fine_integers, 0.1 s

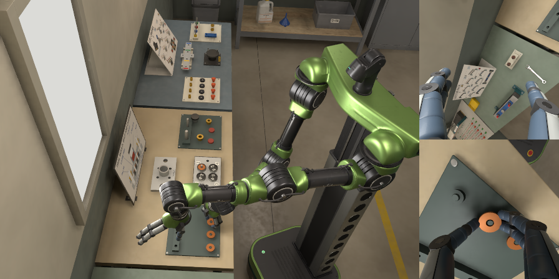R 541 -108 876, 0 0 -100, -38 92 0, 31, tips 0 -24 145, 12 23 147, -12 24 147. L 846 160 1351, 49 -4 -87, -87 -1 -49, 126, tips 0 75 145, 12 -74 147, -12 -74 147. Base. Camera 972 828 2561, -27 -63 -73, -93 35 4
54126,-10825,87608,-6087,30792,-14,3091,0,-2435,14476,1152,2335,14681,-1152,2397,14662,84574,16046,135130,-19449,19461,-5500,12610,0,7519,14543,1152,-7409,14653,-1151,-7409,14653,0,0,0

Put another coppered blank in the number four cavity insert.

54128,-10823,87622,-6088,30791,-11,1639,0,-1442,14220,1151,1334,14382,-1152,1497,14362,84591,16076,135120,-19448,19466,-5479,12610,0,7519,14542,1152,-7410,14652,-1151,-7410,14652,-3,-4,-3
